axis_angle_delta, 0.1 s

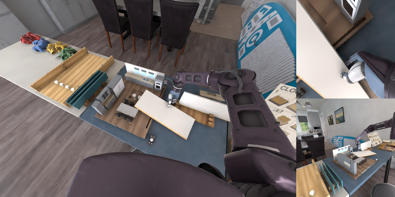R 440 -68 53, -85 13 -51, 51 0 -86, 3, tips 11 32 103, 20 47 104, 3 48 105, -8 34 48, -18 34 43. Base. Head 10 58. Camera 120 10 627, 52 9 -85, 17 -98 0

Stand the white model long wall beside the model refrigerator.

position: -0.3 -0.1 1.0; rotation: -0.40 -0.88 -0.27 2.1; gripper: 0.0; thumb: 0.5 2.4 -1.2; index: -0.2 -1.1 -0.5; middle: 0.1 -1.4 -0.7; ring: 0.0 0.1 0.0; little: 0.0 0.0 -0.1
base: 0.0 0.0 0.0
head: -0.1 0.0
